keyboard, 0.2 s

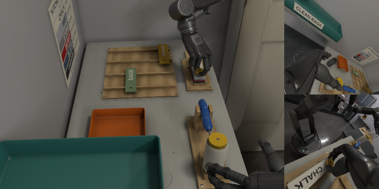R 185 665 896, 0 100 0, 51 0 -86, 19, tips 15 29 124, 24 63 125, 6 64 125, -10 42 56, -22 42 51. L 170 488 372, -30 33 89, 91 -19 38, 96, tips 15 12 123, 21 -106 124, 4 -106 125, -13 -107 122, -28 -104 102. Base. Camera 721, -2 66 75, 100 3 0

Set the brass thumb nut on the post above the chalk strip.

R> d1 s1 e16 x15
